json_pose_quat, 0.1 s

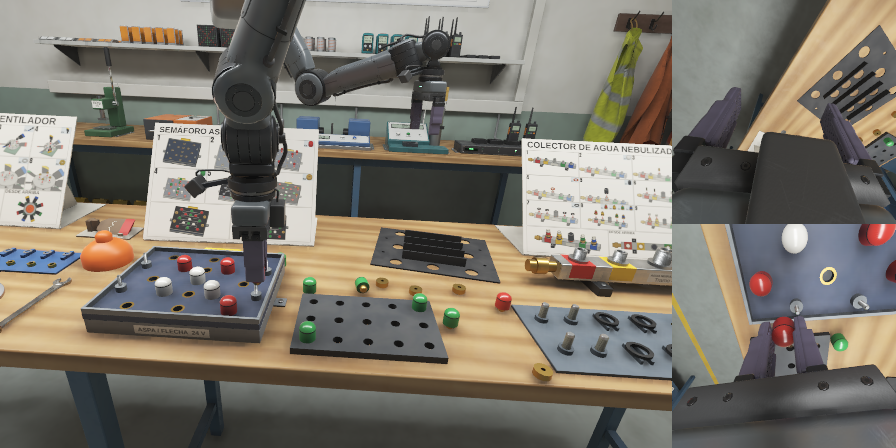R -57 -454 105, 0 0 -100, 25 97 0, 24. L 460 -50 270, 0 0 -100, 0 -100 0, 94. Base. Camera -104 -979 399, 30 88 -38, 95 -30 4
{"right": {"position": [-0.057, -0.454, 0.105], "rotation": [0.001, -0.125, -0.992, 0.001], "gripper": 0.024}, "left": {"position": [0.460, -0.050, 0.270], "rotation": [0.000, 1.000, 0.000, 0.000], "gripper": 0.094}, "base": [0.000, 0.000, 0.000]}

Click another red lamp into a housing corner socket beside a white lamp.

{"right": {"position": [-0.075, -0.449, 0.108], "rotation": [0.001, -0.047, -0.999, 0.002], "gripper": 0.001}, "left": {"position": [0.461, -0.050, 0.271]}}
